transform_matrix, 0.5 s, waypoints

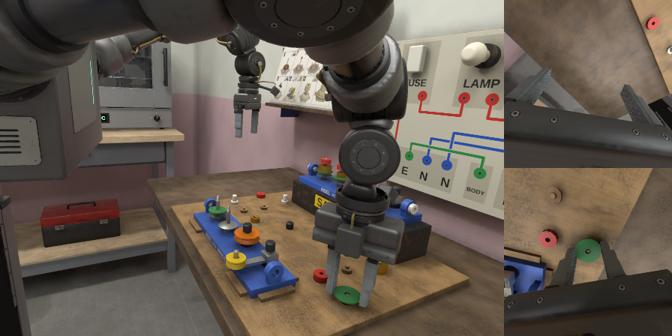R 534 -361 32, 0 0 -100, 65 -76 0, 38. L 546 261 175, 0 0 -100, -64 -77 0, 110. Camera 271 -692 316, 29 92 -26, 96 -29 5
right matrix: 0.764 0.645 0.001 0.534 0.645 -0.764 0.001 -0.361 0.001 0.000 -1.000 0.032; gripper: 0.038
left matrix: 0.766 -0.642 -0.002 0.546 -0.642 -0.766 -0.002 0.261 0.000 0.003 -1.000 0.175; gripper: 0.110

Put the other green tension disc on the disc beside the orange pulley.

right matrix: 0.761 0.649 0.003 0.514 0.649 -0.761 -0.002 -0.326 0.001 0.004 -1.000 0.078; gripper: 0.029
left matrix: 0.770 -0.638 -0.001 0.546 -0.638 -0.770 -0.002 0.261 0.000 0.002 -1.000 0.175
